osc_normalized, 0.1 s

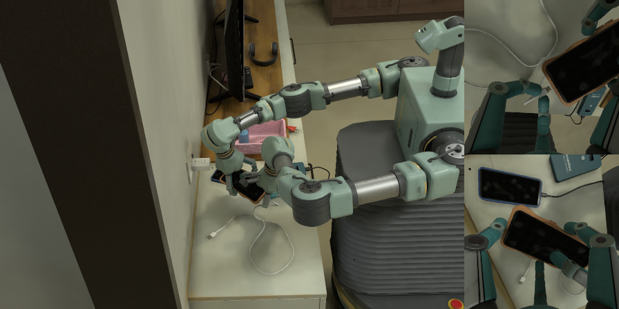R 593 -82 117, -22 -23 -95, -71 70 -1, 98, tips 0 -70 148, 45 22 147, -46 22 147. L 501 5 102, 13 -17 -98, 71 -67 21, 74, tips 0 112 126, 10 -3 131, -12 -3 130. Base. Camera 507 1217 1280, 6 -77 -63, -100 -2 -7

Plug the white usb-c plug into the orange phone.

[0.000, 0.000, 0.000, 0.000, 0.000, 0.000, -0.17, 0.000, 0.000, 0.000, 0.000, 0.000, 0.000, 0.000, 0.000, 0.000, 0.000, 0.000, 0.000, 0.000, 0.000, 0.000, 0.18, 0.000, 0.000, 0.000, 0.000, 0.000, 0.000, 0.000, 0.000, 0.000, 0.000, 0.000, 0.000]
